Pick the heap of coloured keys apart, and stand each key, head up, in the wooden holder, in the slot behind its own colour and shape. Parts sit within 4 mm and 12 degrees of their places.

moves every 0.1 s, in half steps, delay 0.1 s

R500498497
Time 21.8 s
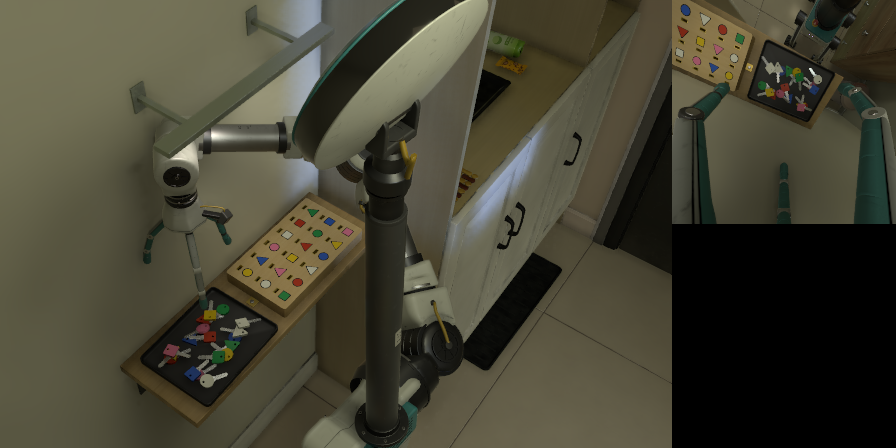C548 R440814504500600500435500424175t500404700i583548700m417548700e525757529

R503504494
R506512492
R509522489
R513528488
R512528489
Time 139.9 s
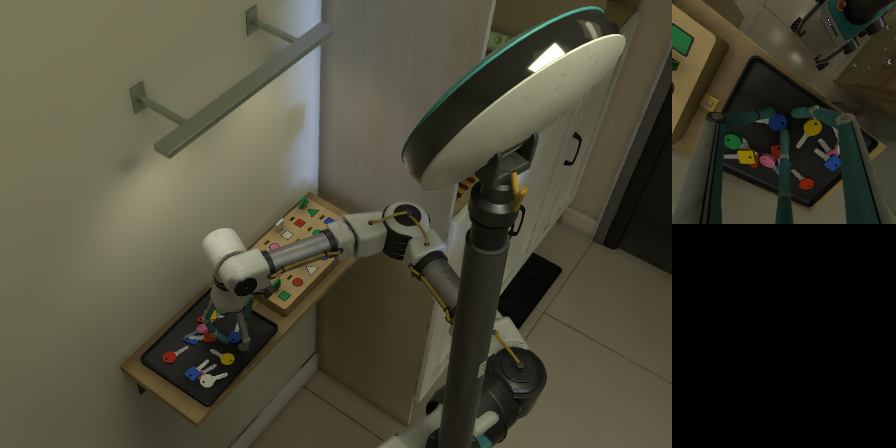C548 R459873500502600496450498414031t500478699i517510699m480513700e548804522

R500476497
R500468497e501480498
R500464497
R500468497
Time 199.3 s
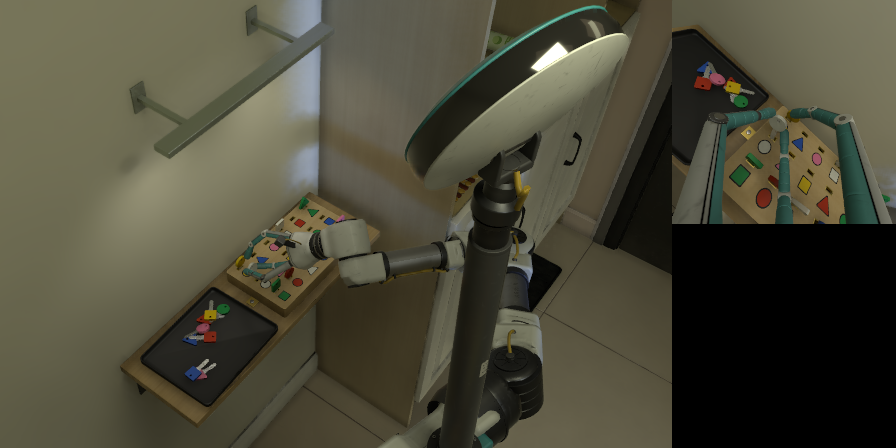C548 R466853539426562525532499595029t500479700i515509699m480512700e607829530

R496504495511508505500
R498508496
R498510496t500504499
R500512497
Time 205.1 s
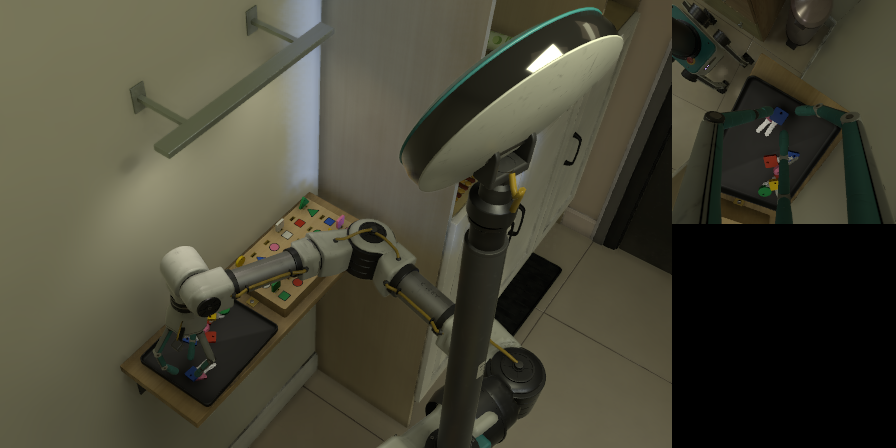C548 R436864477491599488414499551039t500475700i523513699m478513699e530805510

R499520494489450515500
R501518496
R500512497498490503500
hold
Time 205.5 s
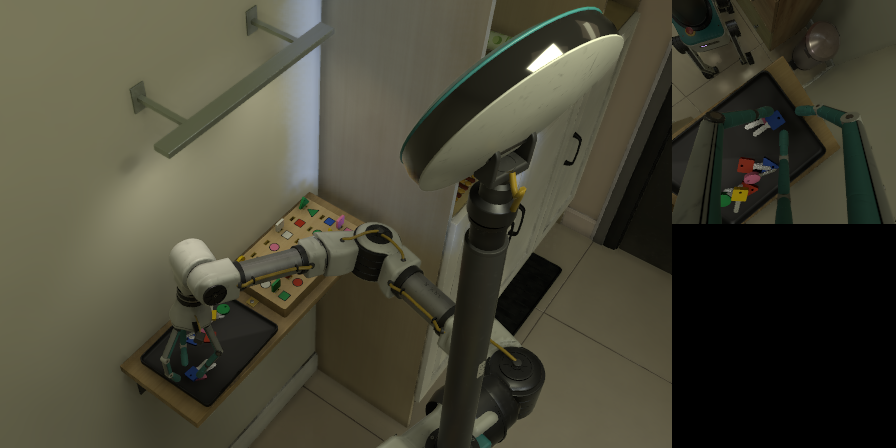C548 R435867476488597477402493518039t500475700i523513699m478513699e533811513

hold
hold
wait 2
R501504496502500501500
R501510496
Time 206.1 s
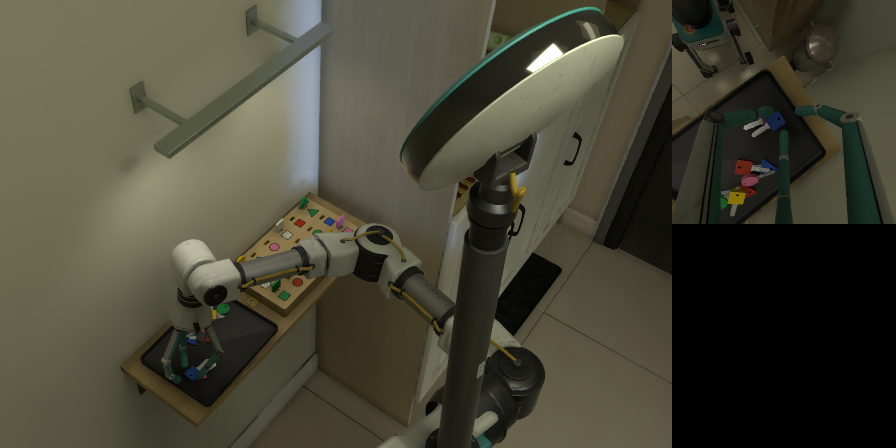C548 R435868476488596476402492517039t500475700i523513699m478513699e533811513

R502518497
R502518497502500501500
R501516498
R501510498t500503500i498499500m502499500
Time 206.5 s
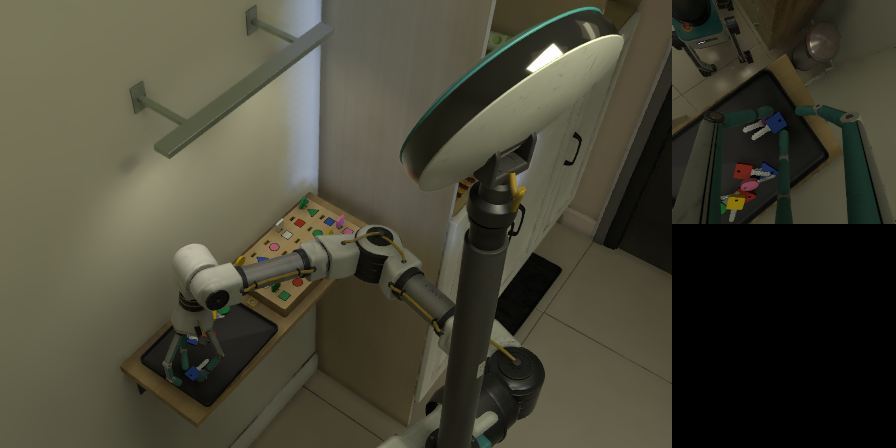C548 R436871476487596477402491517039t500475700i523513699m478513699e534813514

Rt500509500i494496500m507496500
R501502498t500506500i491494500m509495500
Rt500501500i492495500m500500501
R501498498t500501499i502501500m500498499
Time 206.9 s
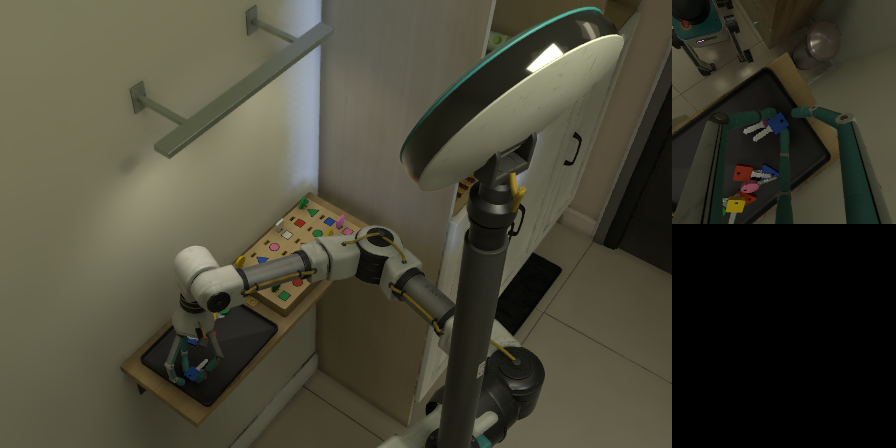C548 R436871476487597477402491517027t500480700i516509699m482512700e534814514

R500496497
R500492497
R500484497i501501500
R500476497
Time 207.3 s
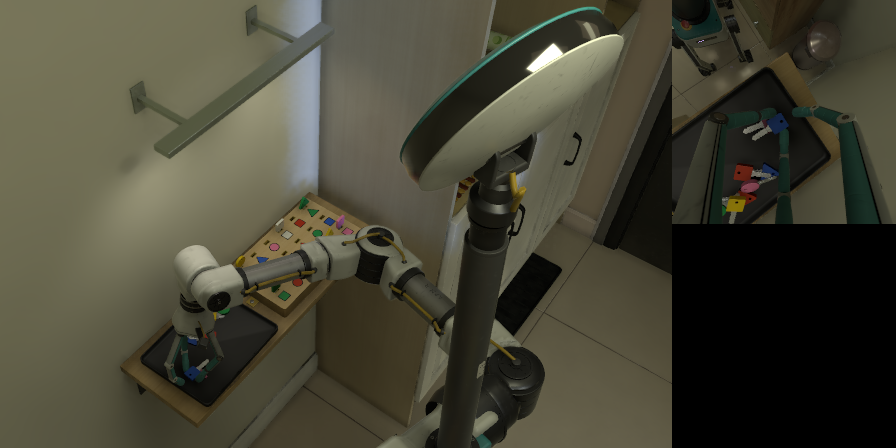C548 R436871476487597477402491517030t500480699i519510699m480512700e534814514

R500468497
R500466497
R500470497
R500476497
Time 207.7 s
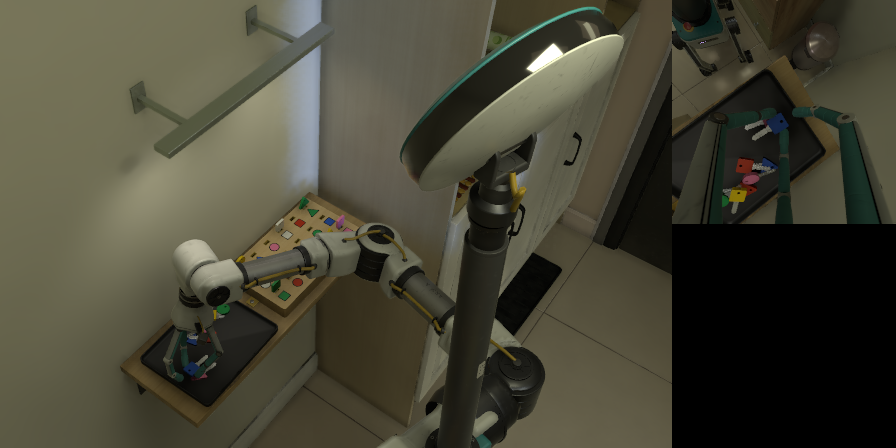C548 R436866476487597477402491517030t500480699i519511699m480512700e534811514

R500484497
hold
hold
hold
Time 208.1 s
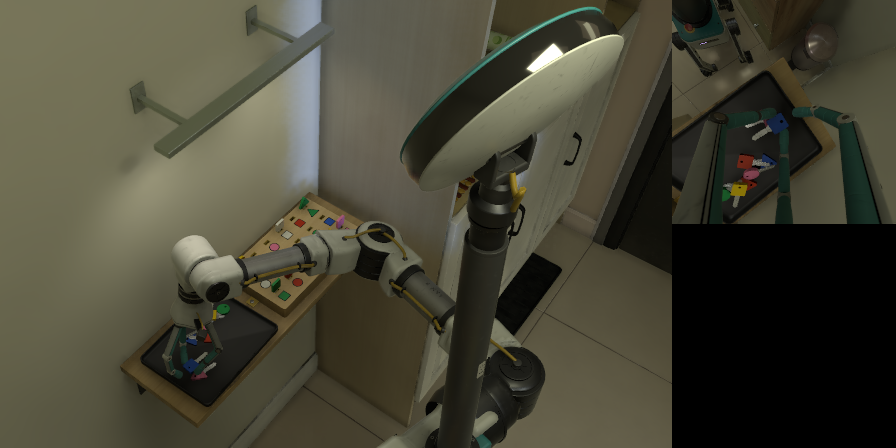C548 R436864476487597477402491517030t500480699i519511699m480512700e533810513

hold
R512490507503490500500
R529478518503480500500
R554464537504468501500e537480527
R577456557504462501500e556476539
R594452569504458501500
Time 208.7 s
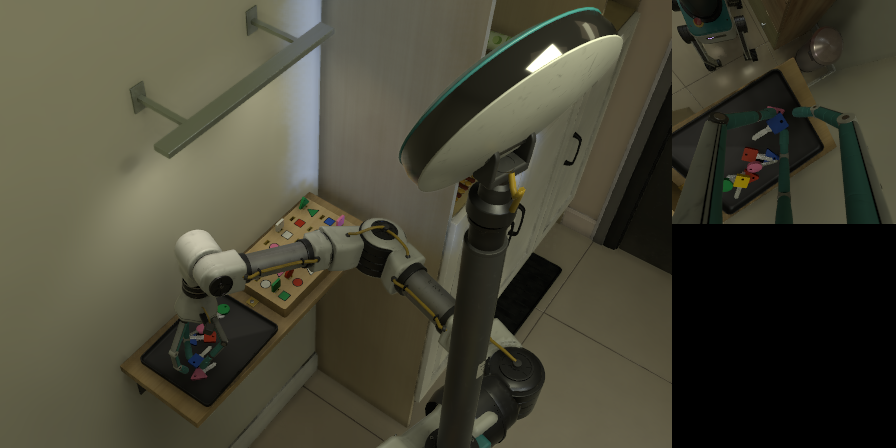C548 R440861479489597478401490508030t500480699i519511699m480512700e536808516

R602452574504460501500
R605460577504462501500
R606466578504464501500
R605474580504464498500
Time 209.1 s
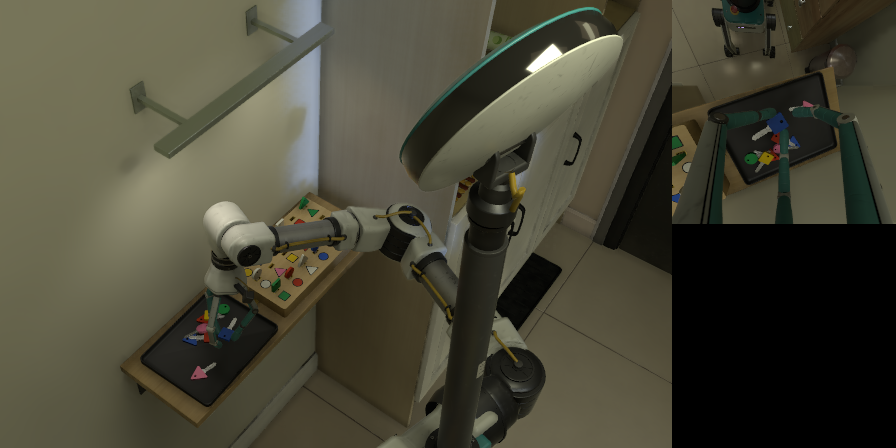C548 R456854492493597478402489484030t500480699i519511699m480512700e550805524

R604484581504462498500e591482532
R600504583504458498500e591478527
R593524583503456500500e585490523
R571556569501466498500
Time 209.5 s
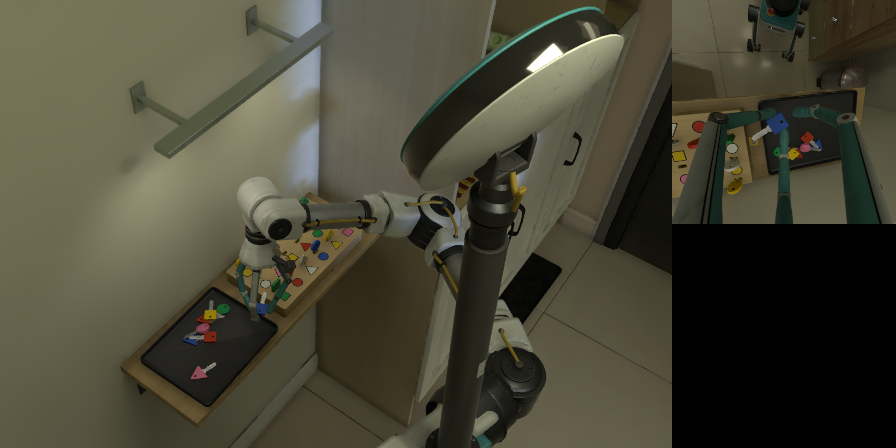C548 R475851506497598479408490463030t500480699i519511699m480512700e565803529

R545580553501480498500
R520574530
R508550513
R502522501
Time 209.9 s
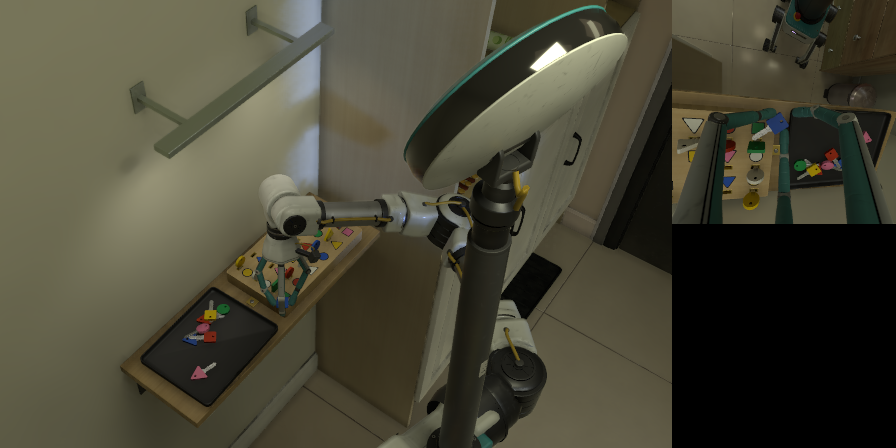C548 R485863517501598479414490449030t500480699i519511699m480512700e574808532

R500510497503500500500
R499504492514500501500
R499502487526500502500
R499500484540500502500
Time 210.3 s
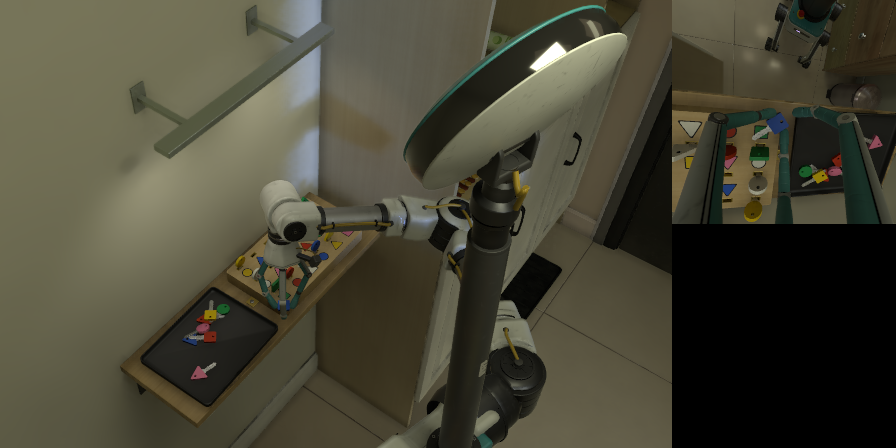C548 R485866517501598482415491449030t500480699i519511699m480512699e575809532

R500502483549500501500
R500502483553500502500
R499504482553500502500e481478496
R499504484550498502500e479470495
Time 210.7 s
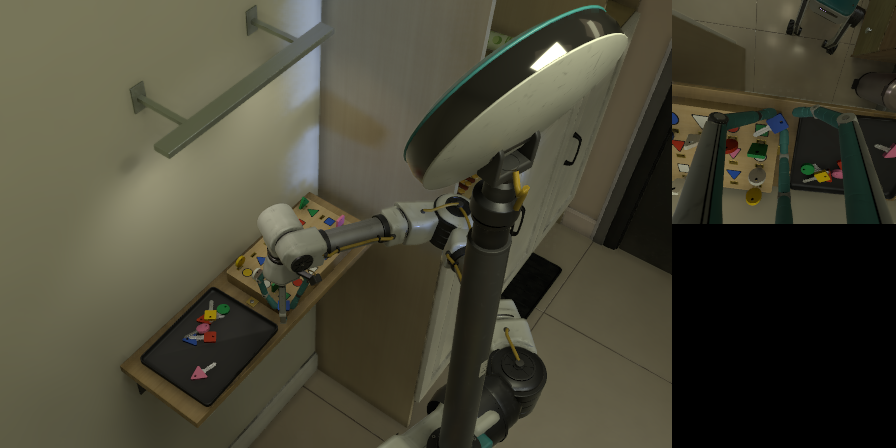C548 R485867517500600507415504448030t500480699i519511699m480512699e573807532

R499502487543500502500e474458491
R500500490527500500500e485466494
hold
hold
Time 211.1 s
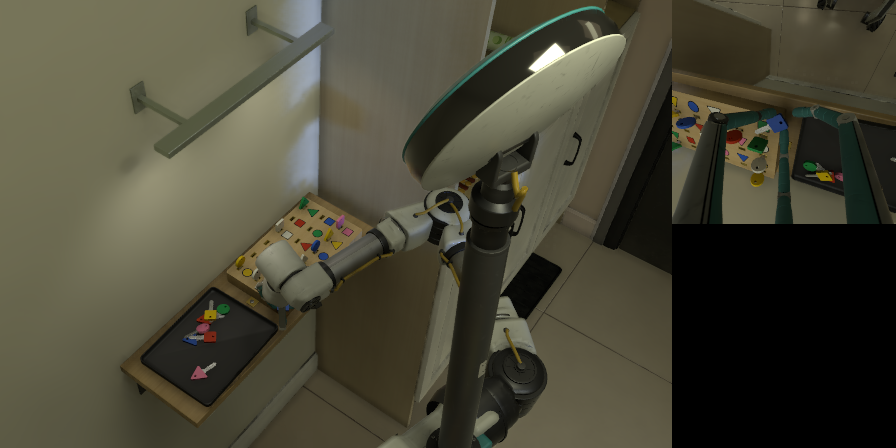C548 R485867517499595533415516450030t500480699i519511699m480512699e569801530

hold
hold
R500494497
R501484498
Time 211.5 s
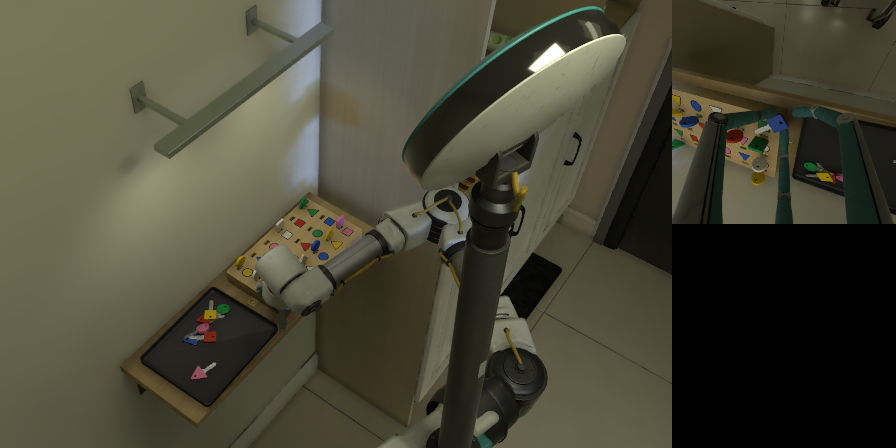C548 R485867517499594534415517451030t500480699i519511699m480512699e568800530

R510452510502502501500e519474501
R518420526502508507500e540438500
R529408551506536532500e582440506
R536418576509566559500e618470512
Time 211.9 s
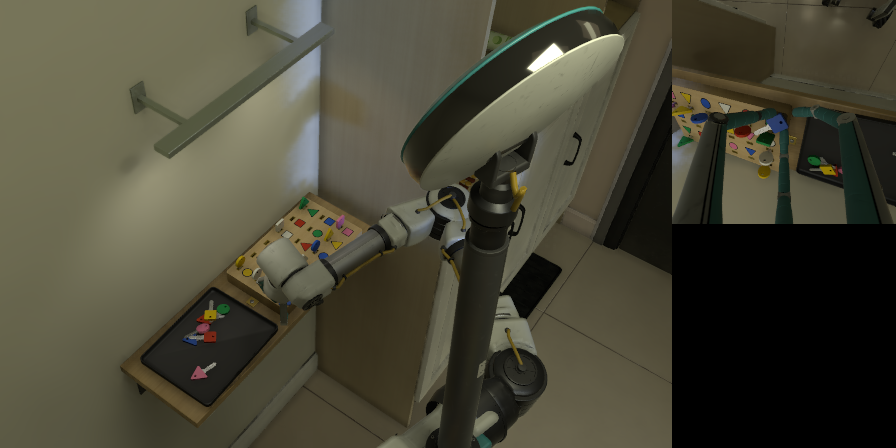C548 R486861519499594534414516452030t500480699i519511699m480512699e571796530

R541438597506584576500
R540454611501588583500
R539468620496582584500e644572506
R538478624491576583500e637576496
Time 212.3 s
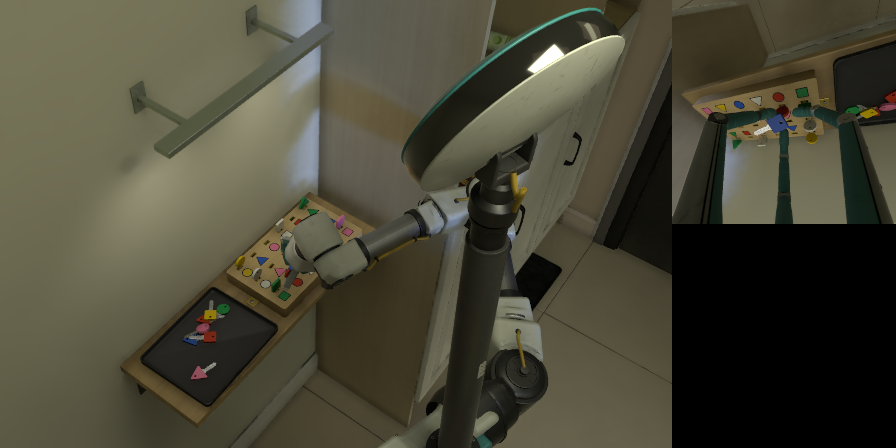C548 R491849534480588542402482492030t500480699i519511699m480512699e592794532

R537486626487570582500
R535492628482566581500
R534498629478562583500
R534506629473560587500
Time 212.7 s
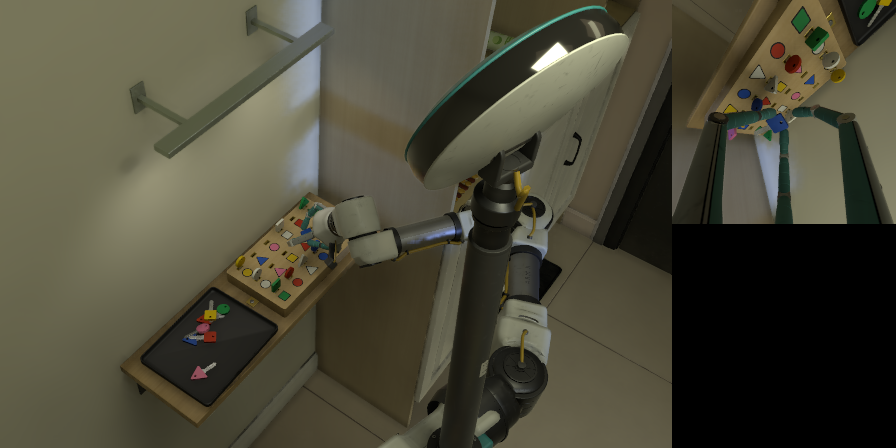C548 R496846557459577549427440534030t500480699i519511699m480512699e614806531

R534512626466558594500
R533518624458556601500
R530522608452552606500e588552455
R525528588450546605500
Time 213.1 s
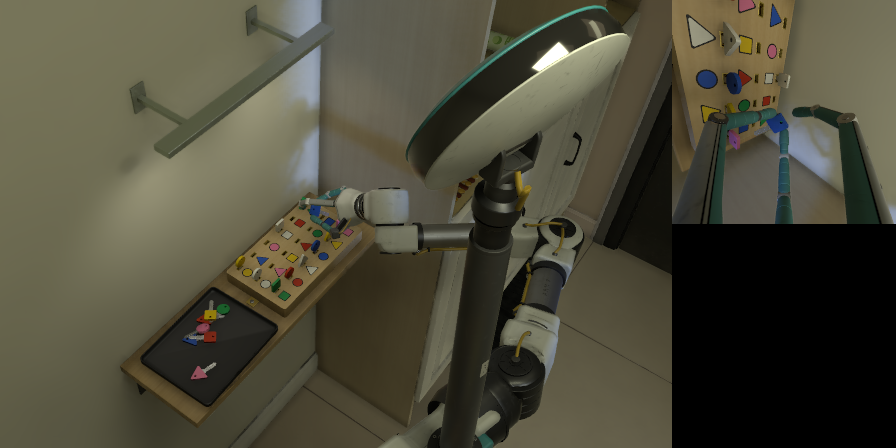C548 R500847579441560554483425564030t500480699i519511699m480512699e632817525

R515530553457532585500
R509530524469518559500
R502520507484508533500
R500512500
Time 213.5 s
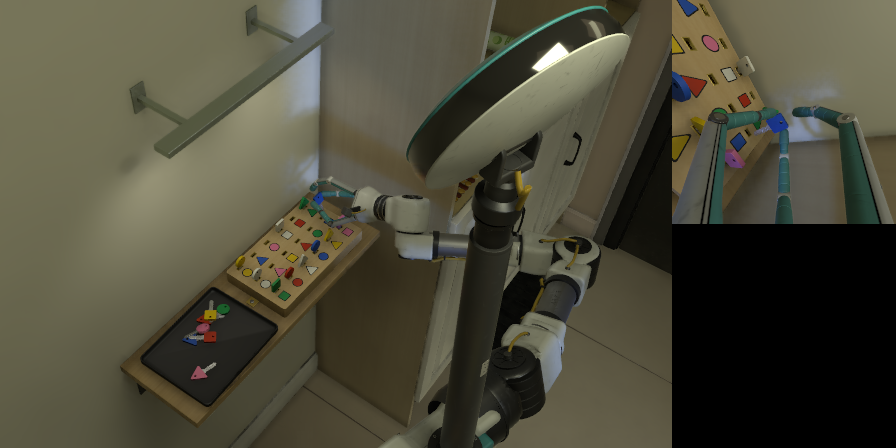C548 R502851592427540555532449579030t500480699i519511699m480512699e641825519

R497504498
R498502496
hold
hold
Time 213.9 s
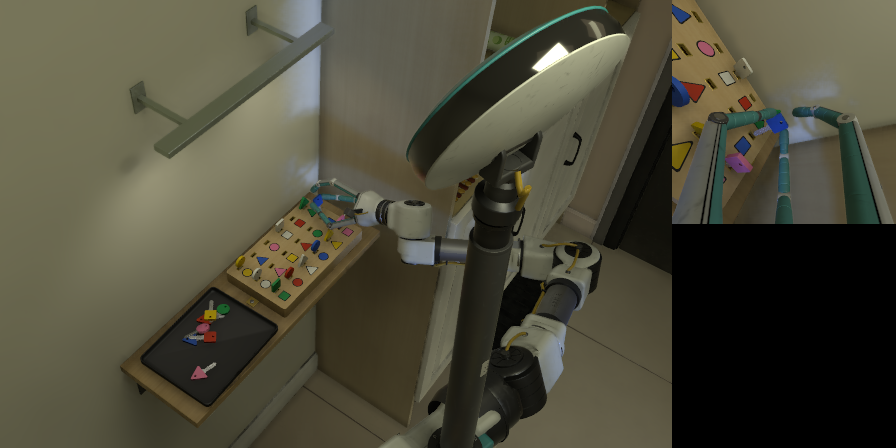C548 R502852592425537555536453580030t500480699i519511699m480512699e641827518

hold
R500496497500498497500m503498499
R500498497498496496500t500502500i499499500m504498499
R500504497i498499500m504497499
R500512497t500503499i498499499
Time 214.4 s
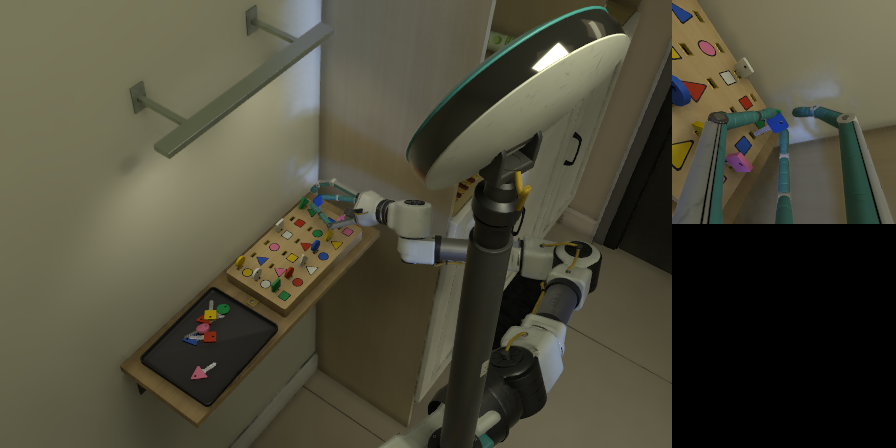C548 R502853592425537554535453581030t500480699i519511699m481512699e641827518

R501512496
R502506494502500501500
R507500490503500502500
R511498488505500504500
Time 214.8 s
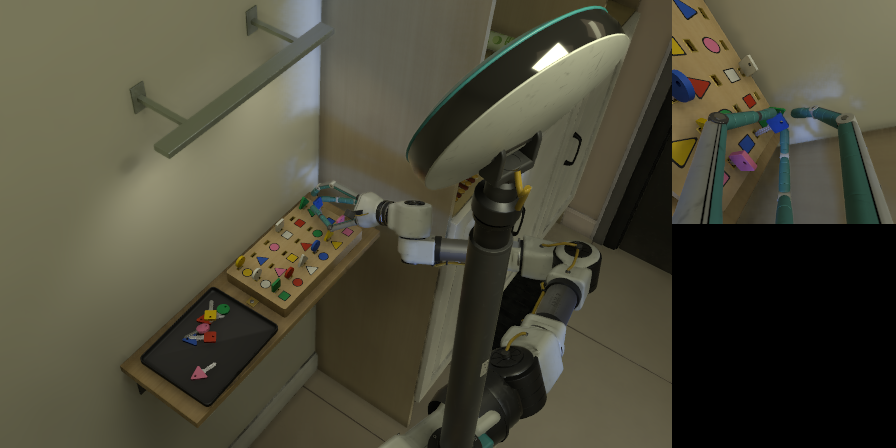C548 R503855592425538554534453581028t500480699i516509698m482512699e641827518

R512500487500502500500
R513500489496502495500
R508502493489502485500
R502504494483500475500
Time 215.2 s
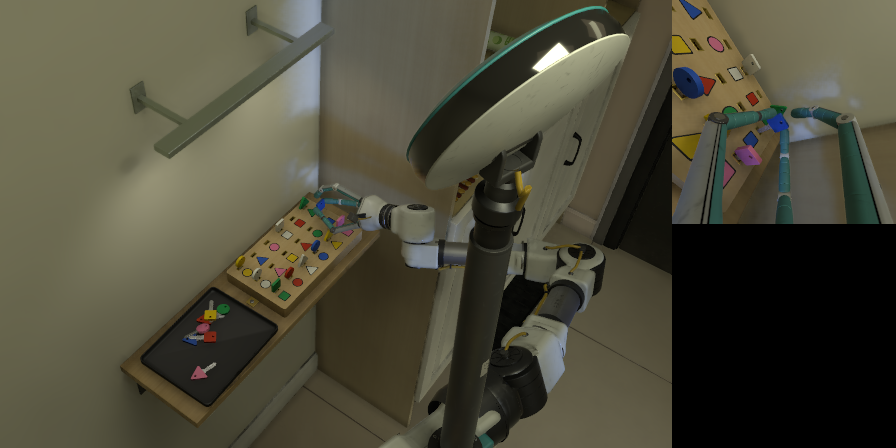C548 R505855590425538554535453581028t500480699i516509698m482512699e643827517

R497506498480500470500
R494508498478500469500e464466526
R494508498481500471500
R495504496485500477500
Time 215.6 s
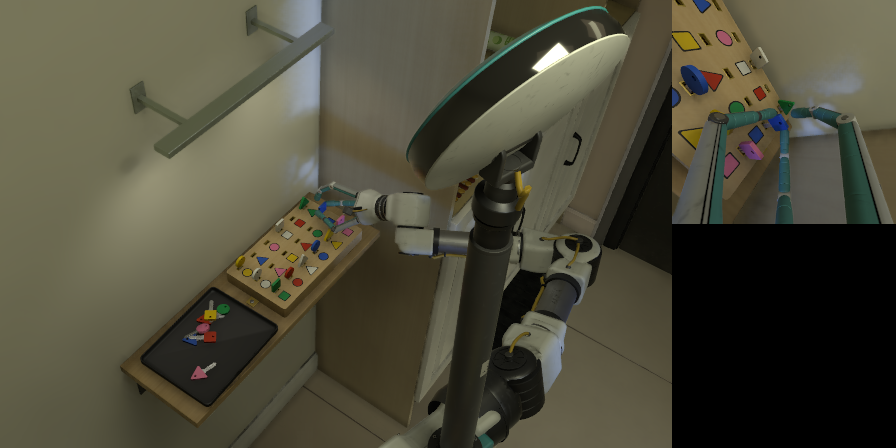C548 R505858590432554550529457586028t500480699i517509698m481512699e639822520

R498502496489500485500
hold
hold
hold
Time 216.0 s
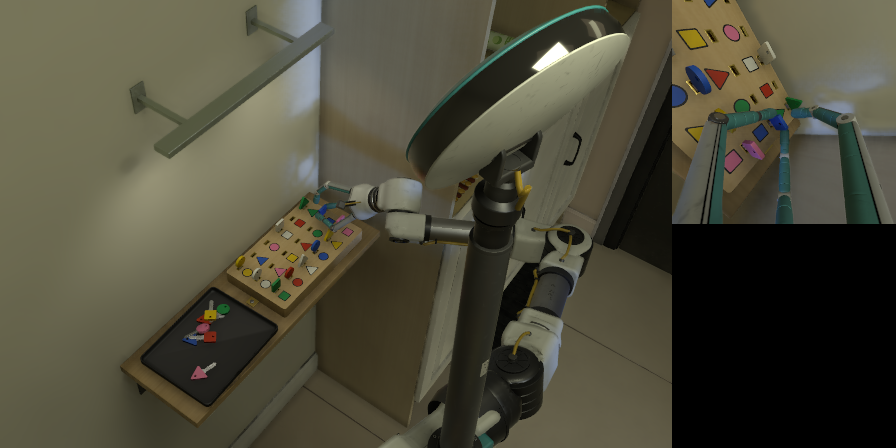C548 R505859590438564545524461589028t500480699i517509698m482512699e635819523

hold
hold
Rt500502500m502497499
R501494496t500501500m501499500
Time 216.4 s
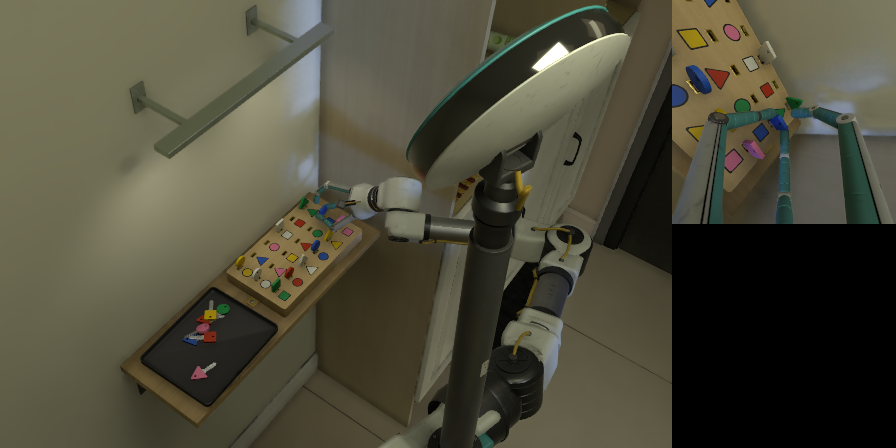C548 R505859590438564545524461589028t500480699i517509698m482512699e635819523

R504492495t500499500m499500500
R506486492t500499500i501501500m499501500
R511470485t500498500i502501500m498501500
R511456471501498498500t500498500i503501500m498501500
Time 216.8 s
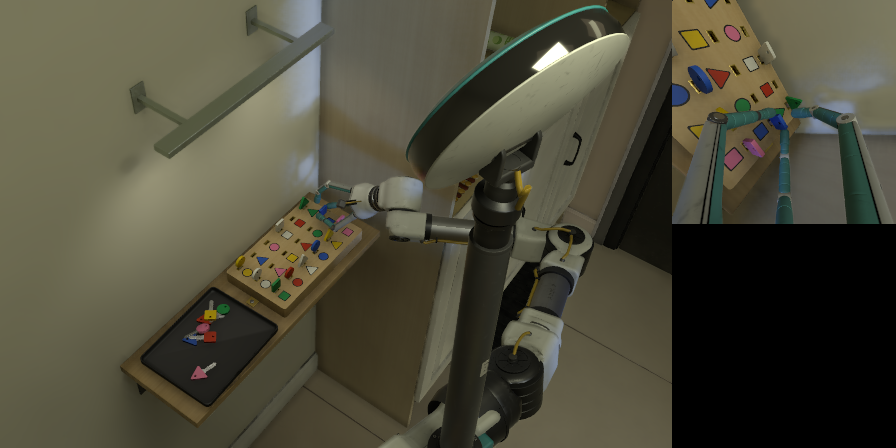C548 R506858589438564545524461589030t500479699i517510698m480513700e635819523

R494446444500494490500t500497500i502501500
R473448415500488480500t500497500i503502501
R450460396498484472500t500495500i505503501m497501500e448474527
R438472388498482469500
